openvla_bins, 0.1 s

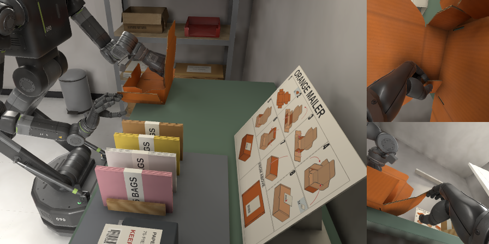R -231 -59 987, 100 -9 0, -7 -76 -64, 58, tips 16 16 126, 20 87 127, 4 91 125, -13 94 122, -28 95 107. L -77 -202 1190, 36 40 84, -83 -26 48, 0, tips 15 -40 122, 17 -51 123, 7 -45 62, -10 -43 56, -22 -41 51. Base. Camera 1370, 1 -83 -56

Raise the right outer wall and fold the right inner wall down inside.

132 118 130 126 121 126 93 128 126 128 128 128 128 128 128 128 128 128 128 128 128 128 128 128 128 128 128 128 0 128 128 128 128 128 128 128 128 128 128 128 128 128 128 128 128 128 128
